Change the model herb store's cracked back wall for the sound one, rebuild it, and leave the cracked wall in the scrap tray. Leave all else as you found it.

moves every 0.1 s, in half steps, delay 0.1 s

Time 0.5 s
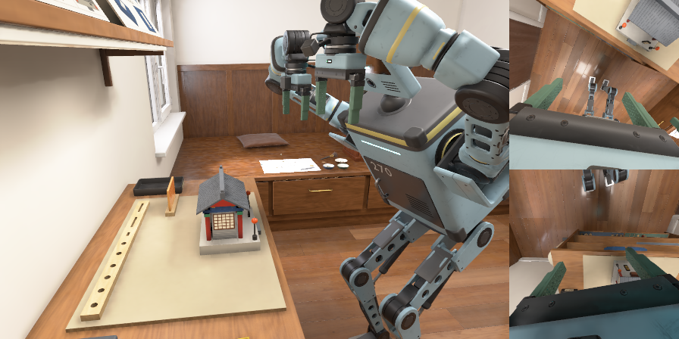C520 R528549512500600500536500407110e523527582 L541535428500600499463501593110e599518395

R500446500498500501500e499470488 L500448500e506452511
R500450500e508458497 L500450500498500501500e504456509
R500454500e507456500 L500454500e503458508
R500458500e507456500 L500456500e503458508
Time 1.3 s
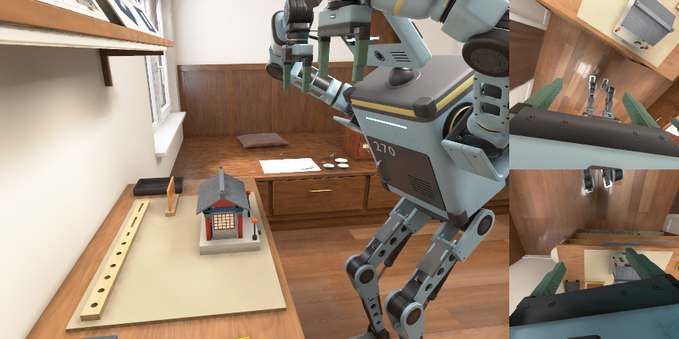C520 R529528512500600499536499407110e523512579 L541514428499600499463501593110e601498399

R497472500e504464502 L497470500e503462500
R497486500502500499500e502474503 L497486500502500499500e503474498
R497498500e500490500 L499498498e500492497
hold
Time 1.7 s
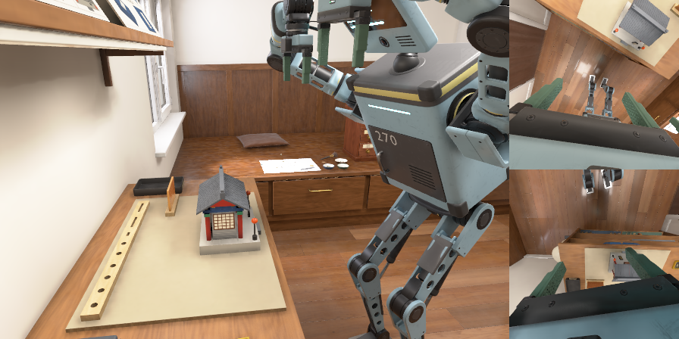C520 R528523512500600500536500407110e524505580 L540509428500600499463501593110e602490400

hold
L501496502
hold
R500498500500500500460 L508500497
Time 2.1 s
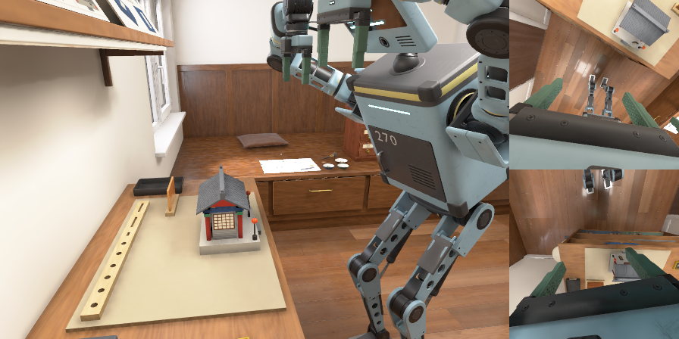C520 R528524512500600500536500407110e524505580 L540509428500600499463500593110e602491399

R500498500500500500460e505492504 L523500490
R503498500500500500460e508488507 L541498481e536498475
R504498499500500500460e508486507 L555498473e548498468
R504500499500500500460e506490505 L556498475e551500468
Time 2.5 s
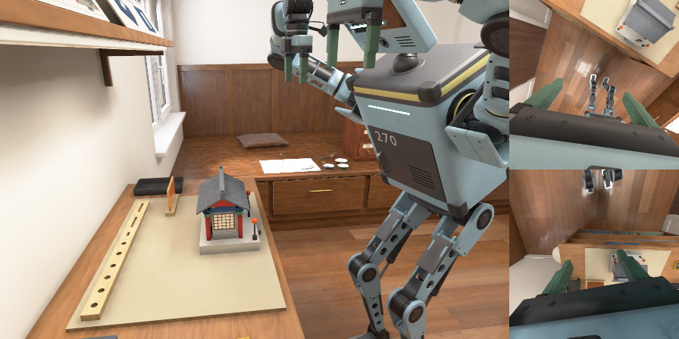C520 R528523512500600500536500407074e524504581 L547509425500600499463501593110e606491396

R503500500500500500473 L544500479e540500477
L527498487e526498488
L512498496
hold
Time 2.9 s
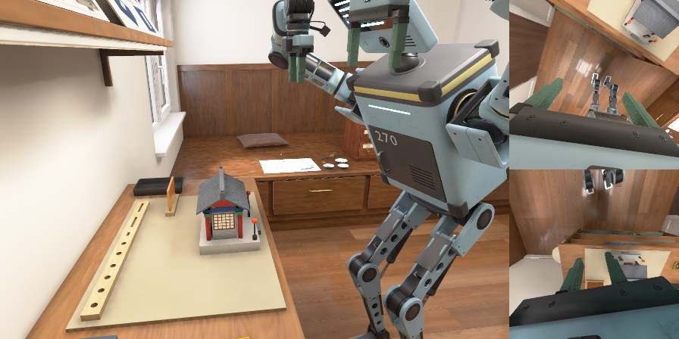C520 R529523512501600500537500407040e525502581 L555509421499600499463500593110e615491391

hold
hold
B502501500
B507504500
B514510500
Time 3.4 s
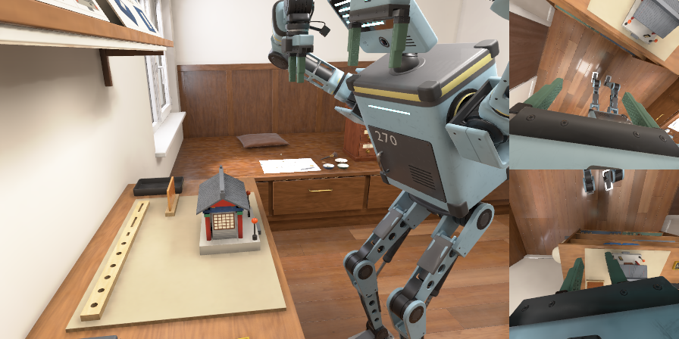C520 R529523512500600500537499407040e525502581 L555509422500600499463500593110e615491390

R496502495 B523516500
B531521500
B537524500
L498502497 B543528500
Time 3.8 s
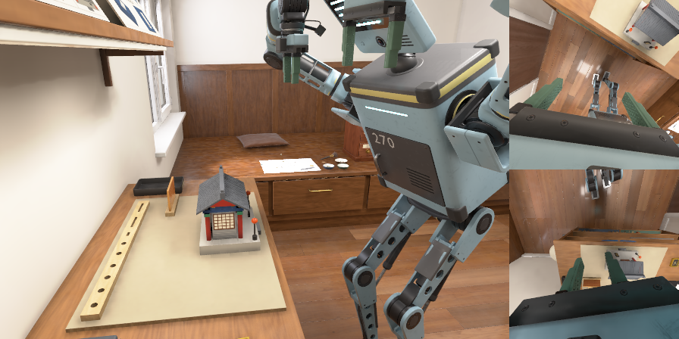C520 R522523503500600499537499407040e519502572 L549509412499600499463501593110e609491381

B548531500
B551534500
B553535500
B554536500
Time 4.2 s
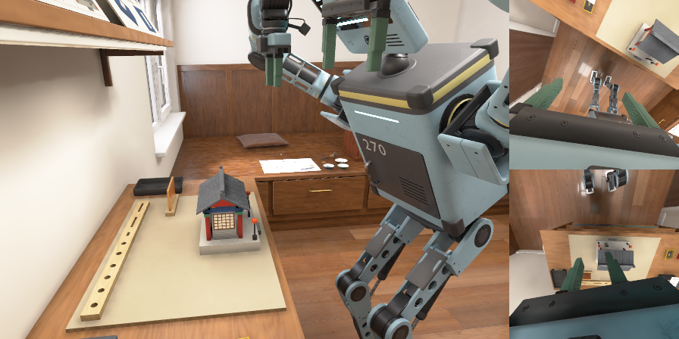C520 R510523486500600500537499407040e504502552 L536509395500600499463501593110e594491361

B553535500
B552534500
B549532500
B545529500
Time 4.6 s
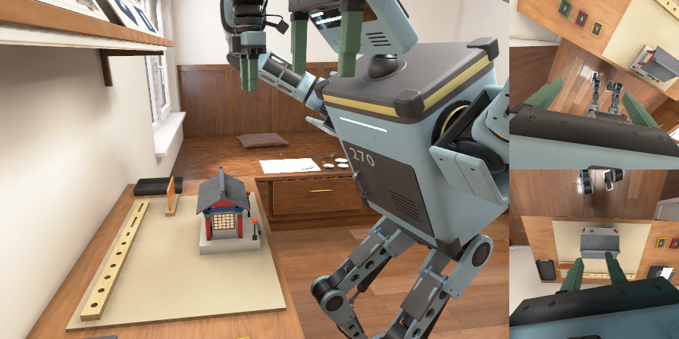C520 R491523460501600500537500407040e488502529 L518509369500600499463500593110e578491338

B539526500
B533522500
B526517499
B519512500
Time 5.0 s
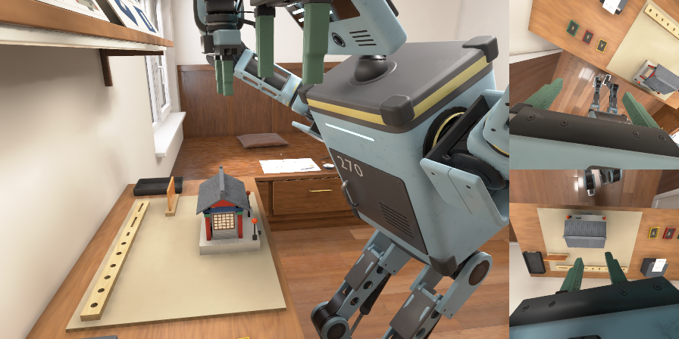C520 R479523442501600500537500407040e476502511 L505509351500600500463500593110e565491320

B511507500
hold
hold
R503508510500508500500 B500500500
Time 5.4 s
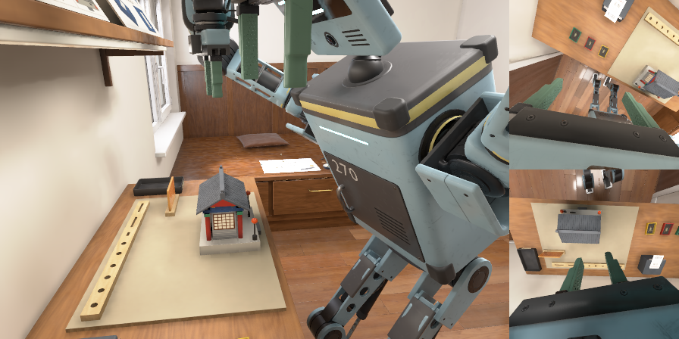C520 R475524436501600500536500407040e472502506 L501510346500600500463500593110e561491315

R499518511500518500500
R497526512500528500500
R498530517500534500500
R500530520500536500500
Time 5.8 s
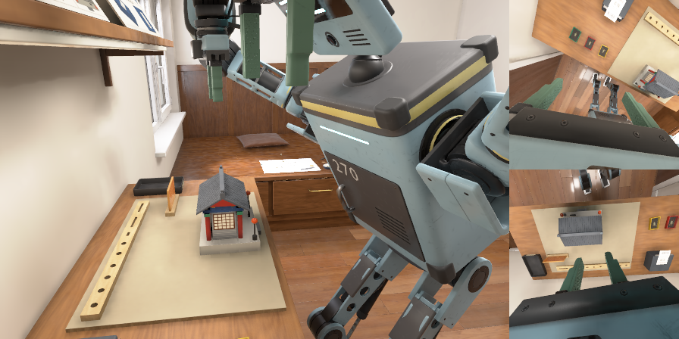C520 R475527439500600500524500403040e472504509 L501509346500600499463500593110e562491315

R501530517500536500500
R500530513500536500500e505504524
R500528510500536500500e507500522
R500526513500536500500
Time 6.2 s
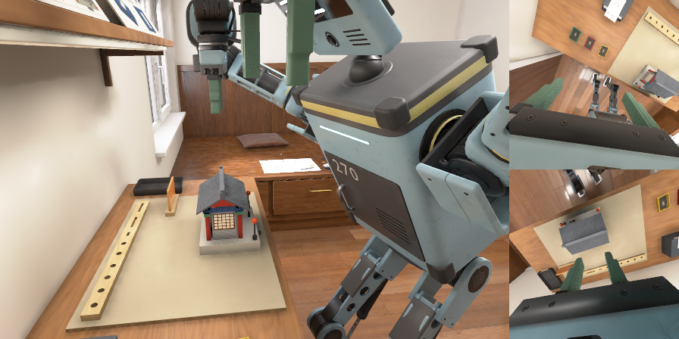C520 R475534442500600500497500400040e472506514 L501509346500600499463500593110e561491315

R500526513500536500500
R500528510500536500500
R499528508500536500500
R499526508500536500500
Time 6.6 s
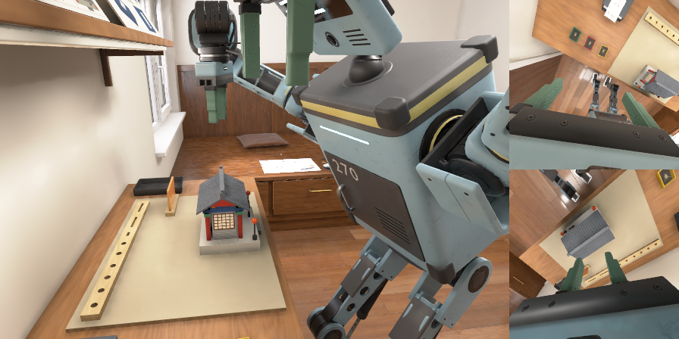C520 R475539445500600500472500404040e473507518 L501509346500600499463500593110e561491315

R500526507500538500500
R500528507500536500500e504502512
R500526507500536500500e505500514
R500526507500536500500e503504510
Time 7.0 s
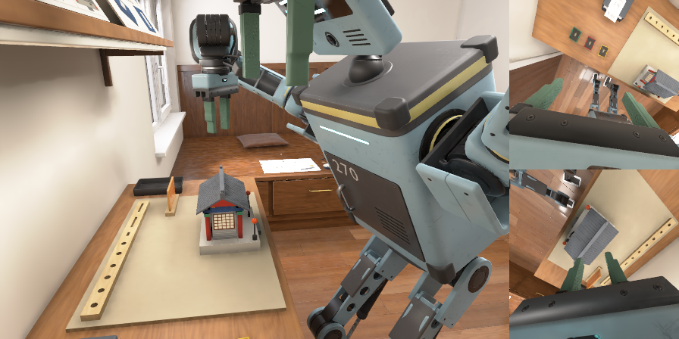C520 R475546447500600500444500417040e473508521 L501509346500600499463500593110e561491315

R499528506500536500500e503504510
R499528506500536500500
R499528506500536500500
R501530504500536500500
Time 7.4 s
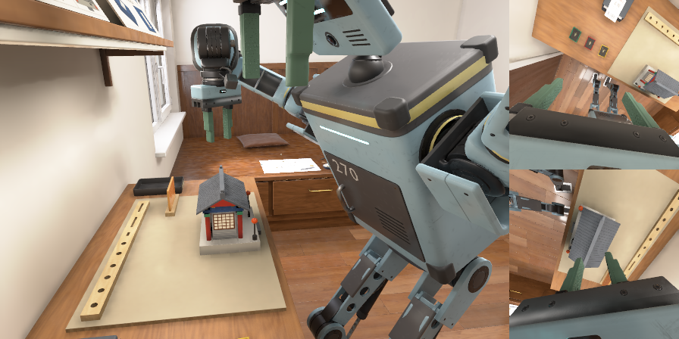C520 R475552448500600500423500437040e474509524 L501509346500600499463500593110e561491315

R499532506500536500500
R501530504500536500500
R500532503500536500500
R500534503500534500500
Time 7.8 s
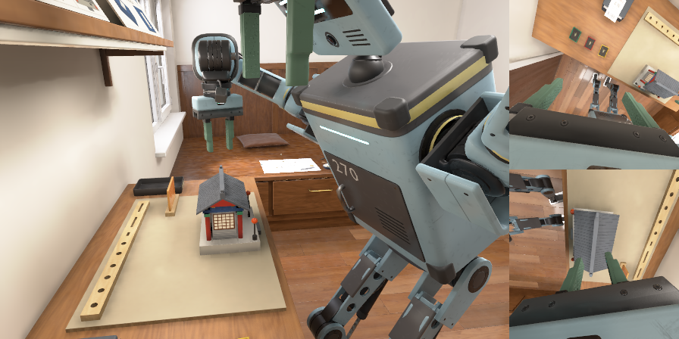C520 R475559449500600500408500461040e474511525 L501509346500600499463500593110e561491315

R501534502500534500500e500504503
R501530502500528500500e500502500
R500526500500518500500
R500518500498508501500
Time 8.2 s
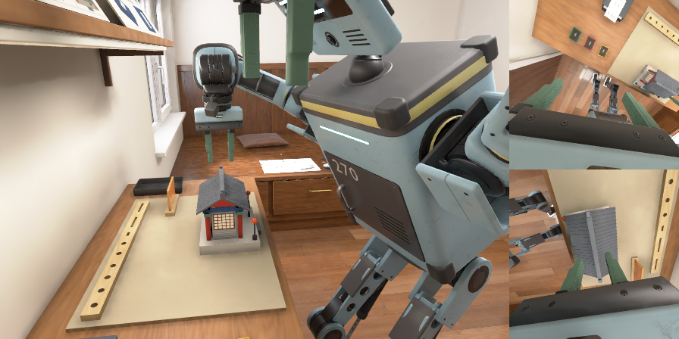C520 R475566449500600500401500485040e473513526 L501509346500600499463500593110e561491315

R498512501
R500508500500500500500
hold
hold
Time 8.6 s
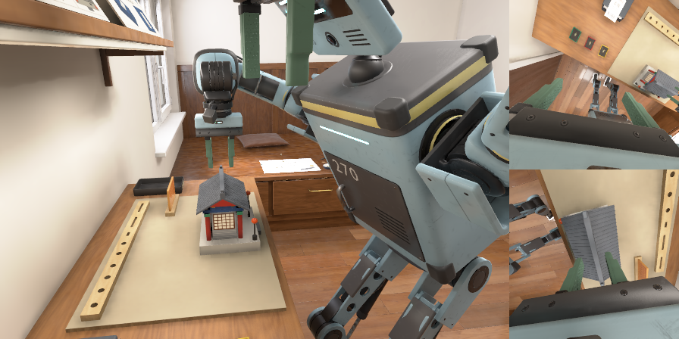C520 R474569449500600500401500489040e473514526 L501509346500600499463500593110e561491315

R500500500
hold
hold
R498520501500500500487
R498538501
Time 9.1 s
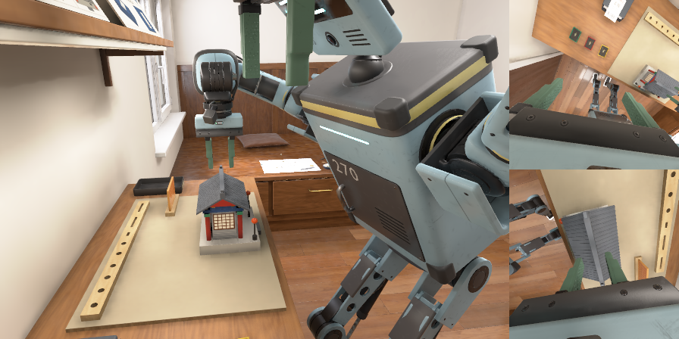C520 R474570449500600500401500488040e473514526 L501509346500600499463500593110e561491315

R498542501
R499538498500500500493
R500528500
R500518500
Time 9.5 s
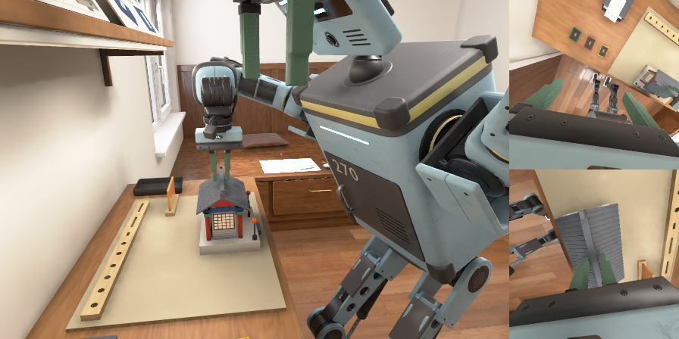C520 R474579449500600500401500488020e471518526 L501509346500600499463500593110e561491315

R500510500
hold
hold
R500500500500500500480
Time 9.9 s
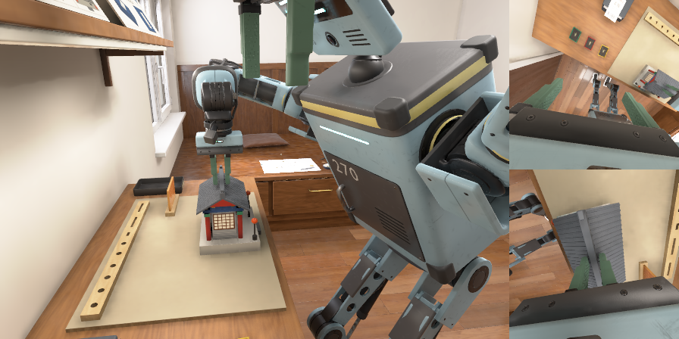C520 R474581449500600500401500488020e471520526 L501509346500600499463500593110e561491315

hold
hold
hold
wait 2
R500478500e506484501
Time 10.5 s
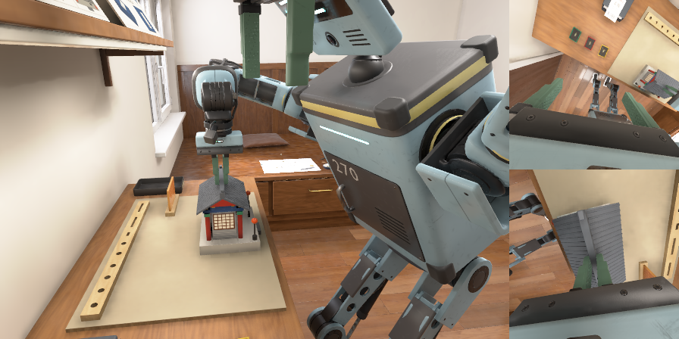C520 R474581449500600500401500488011e471520526 L501509346500600499463500593110e561491315

R501456504e511474501
R501442524
R502436549
R503444576
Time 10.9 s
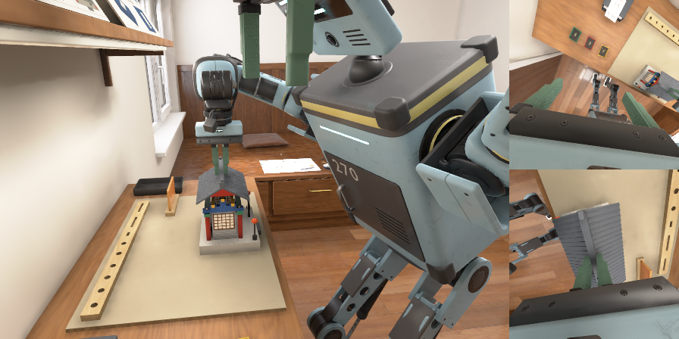C520 R474574450500600500401500488011e473516529 L501509346500600499463500593110e561491315

R506458596501502502500
R506474606
R507488608
R506510606
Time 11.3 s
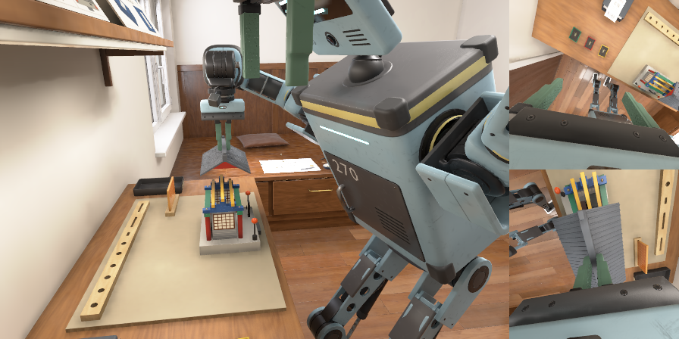C520 R475563471499600500401499489011e485520547 L501509346500600499463500593110e561491315

R505532602
R504558588
R504580568
R504594548
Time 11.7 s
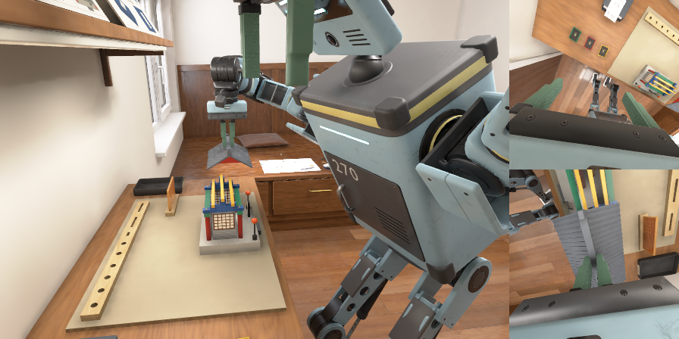C520 R476570493499600500401499489011e501534563 L501509346500600499463500593110e561491315

R503602530
R501606517
R500602510
R501582504
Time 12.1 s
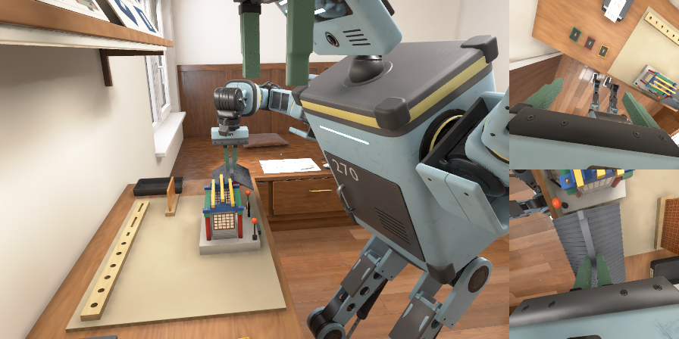C520 R477592501500600501401500489011e511543569 L501509346500600499463500593110e561491315

R501558502
R500536500
R500518500
R500508500
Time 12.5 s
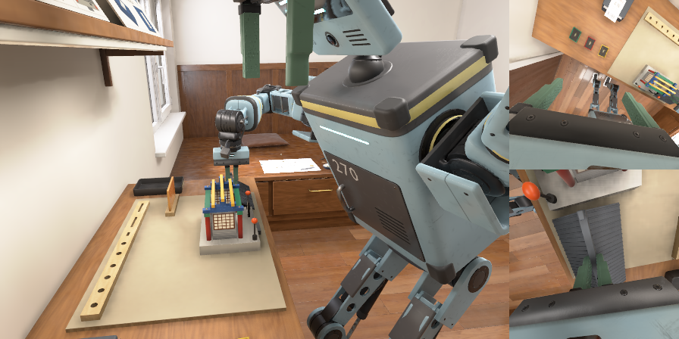C520 R477606502499600501401499489011e512544570 L501509346500600499463500593110e561491315

R500504500
hold
hold
R500500500500498500516
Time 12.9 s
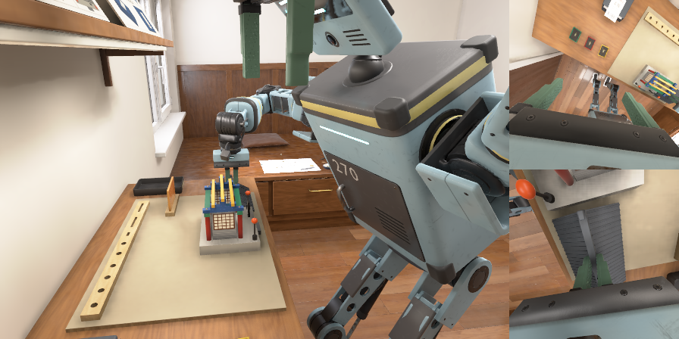C520 R477608502499600500401500489011e512544570 L501509346500600499463500593110e561491315

hold
R500500500500500500500
hold
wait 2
R500480500
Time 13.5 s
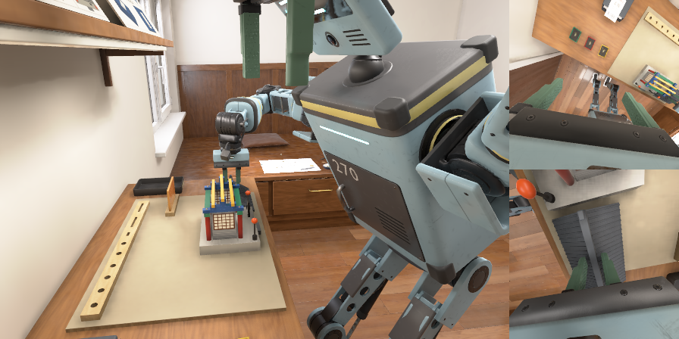C520 R477608502499600500401499489027e512544570 L501509346500600499463500593110e561491315

R499454496500500500496
R500430480
R498418461
R497420440
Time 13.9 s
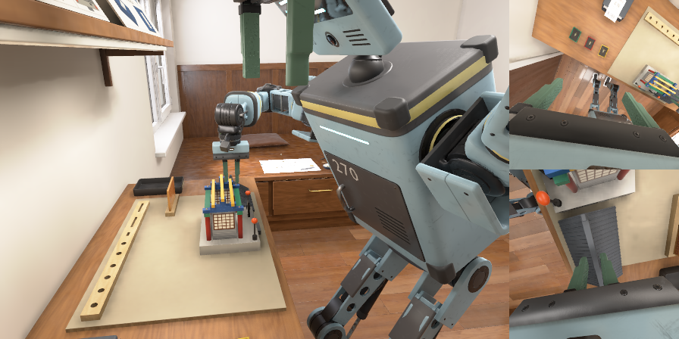C520 R477598500499600500401499489023e511543569 L501509346500600499463500593110e561491315

R495430421e413448448 Le500500500
R493444409
R493454402
R495466395
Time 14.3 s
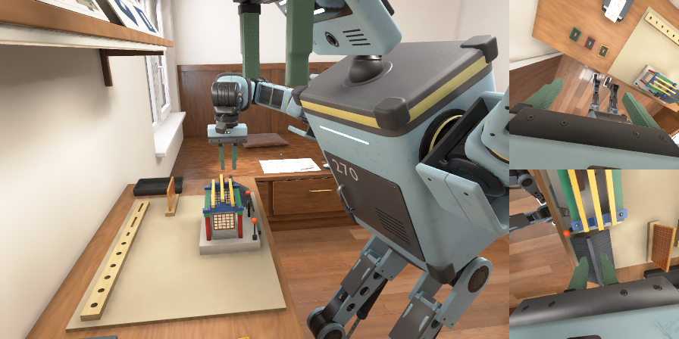C520 R476582483499600500401499489023e493533558 L501509346500600499463501593110e561491315

R495474395e427446405
R496484392
R495496398
R496514422
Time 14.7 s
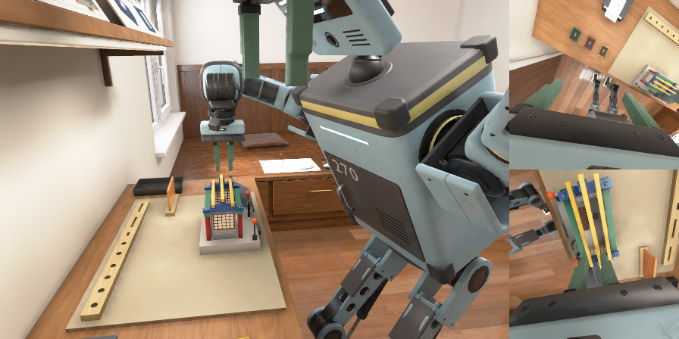C520 R475576460499600501401499489023e476521537 L501509346500600499463501593110e561491315

R496526452
R499522478
R499514496
hold
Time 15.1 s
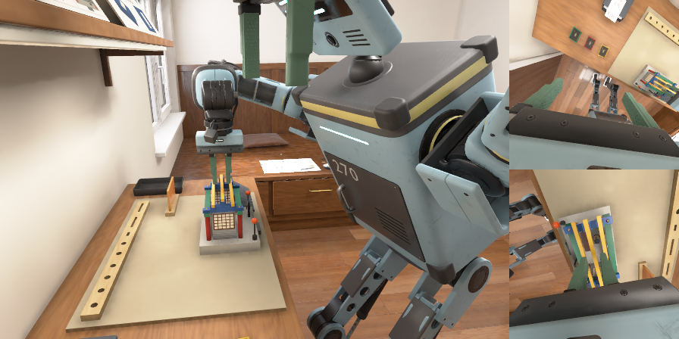C520 R474580448499600501401500489023e470521524 L501509346500600499463500593110e561491315

R501504502
R500502500
hold
hold
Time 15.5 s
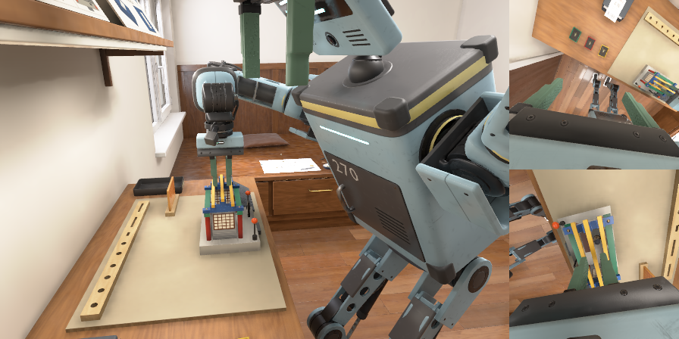C520 R474581448499600500401499489023e470521524 L501509346500600499463500593110e561491315

hold
R500510500
R500520500499500498493
R500522500
R498518501
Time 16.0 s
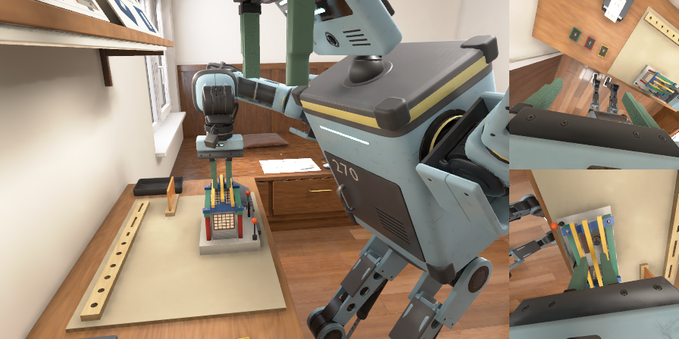C520 R474583448500600500401500489022e469522524 L501509346500600499463500593110e561491315

R500510500
hold
hold
R500500500500500500484
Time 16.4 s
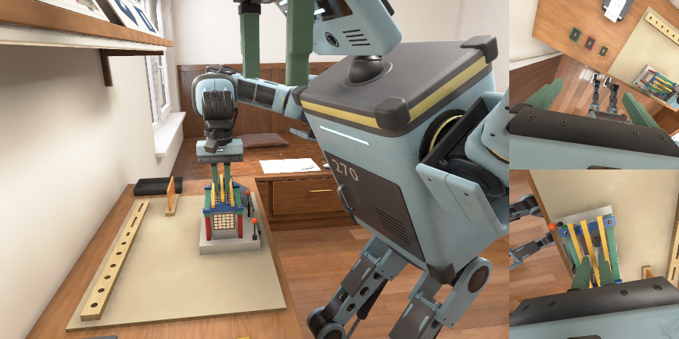C520 R474586448500600500401500489016e469524524 L501509346500600499463500593110e561491315

hold
hold
hold
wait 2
R500480500e505482496
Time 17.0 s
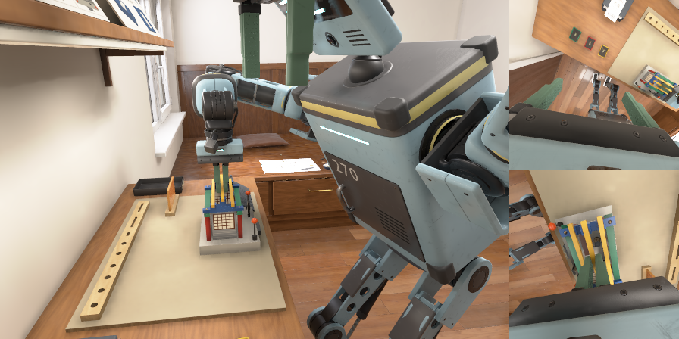C520 R474586448500600500401500489007e469524524 L501509346500600499463500593110e561491315

R502460493
R512452470
R524456446
R531472426
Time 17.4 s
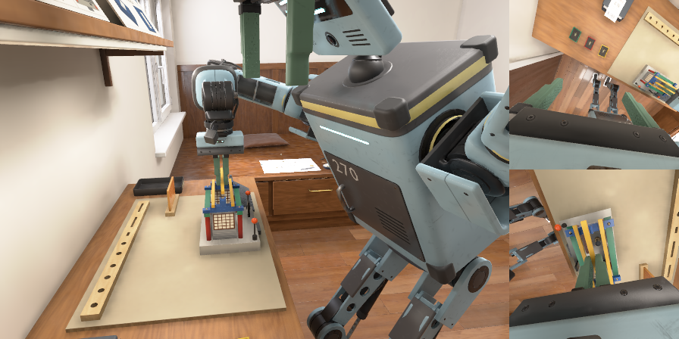C520 R475579445500600499401500489007e469519522 L501509346500600499463501593110e561491315

R537494414e483476405
R539512410e487482397
R537520414
R538532418
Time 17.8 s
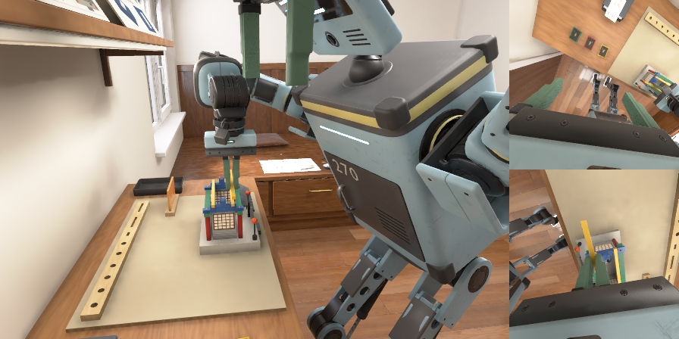C520 R482576430500600500401500489007e466514502 L501509346500600499463501593110e561491315

R535544420
R531558428
R528568438
R522580453e501540436
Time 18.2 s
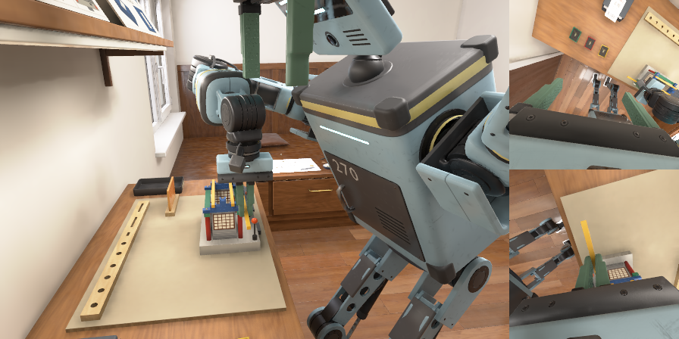C520 R491586410500600500401500489007e465518481 L501509346500600499463501593110e561491315

R516588465e501542449
R510592477e499548463 Le498498501
R506588488e499548473
R502570496
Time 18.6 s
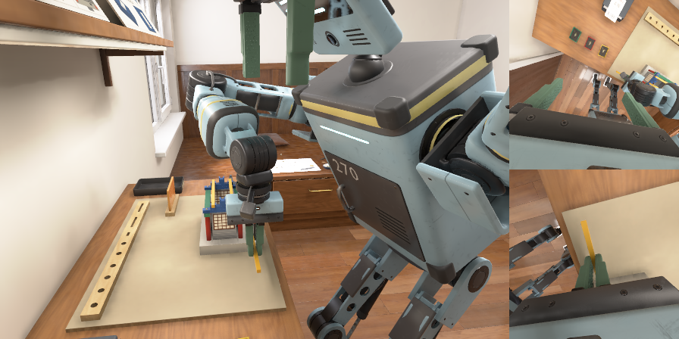C520 R495605401500600500401500489007e465527468 L501509346500600499463501593110e561491315

R502552499
R500532500
R500518500
R500508500
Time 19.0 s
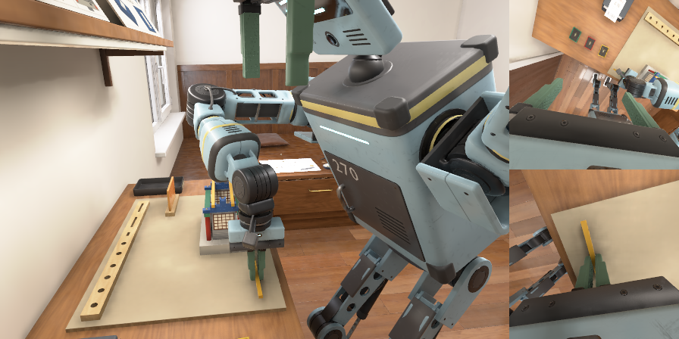C520 R495617401500600500401500489007e465535466 L501509346500600499463500593110e562491315

R500504500
R500502500
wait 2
R500502500500500500516
hold
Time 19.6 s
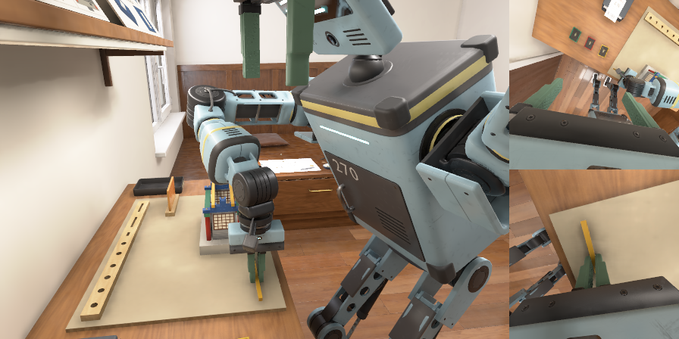C520 R495618401500600500401500489007e465535466 L501509346500600499463500593110e562491315

hold
hold
hold
hold
R500478500
